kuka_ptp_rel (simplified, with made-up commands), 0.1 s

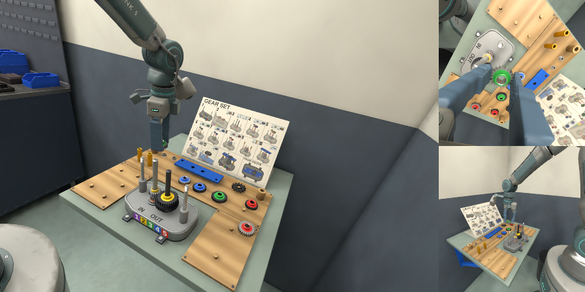R joints 28 12 115 4 48 59, 448 -212 208, 9 0 -100, 100 0 9, 38. Torso joints 198. Base. Camera -104 -390 503, 89 0 -45, 8 -98 16

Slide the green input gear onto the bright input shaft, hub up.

PTP_REL {A1 1.15, A2 -1.46, A3 2.02, A4 0.02, A5 -0.81, A6 1.94}
GRIP(27.1)
